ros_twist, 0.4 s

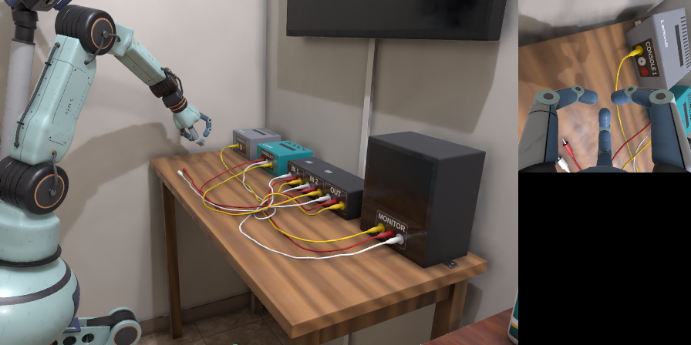R 509 325 81, 55 17 -82, 58 -78 22, 23, tips 0 -20 132, 16 9 132, -17 10 133. Base. Camera 45 -1046 436, 42 85 -31, 90 -44 1

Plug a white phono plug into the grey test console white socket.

twist: {linear: {x: -0.106, y: -0.090, z: -0.008}, angular: {x: -0.11, y: 0.19, z: 1.03}}
gripper: {position: 0.023}
thumb: {thumb_x: 0.000, thumb_y: 0.000, thumb_z: 0.000}
index: {index_x: 0.000, index_y: 0.000, index_z: 0.000}
middle: {middle_x: 0.000, middle_y: 0.000, middle_z: 0.000}
cmd_vel: {linear: {x: 0.000, y: 0.000}, angular: {z: 0.000}}
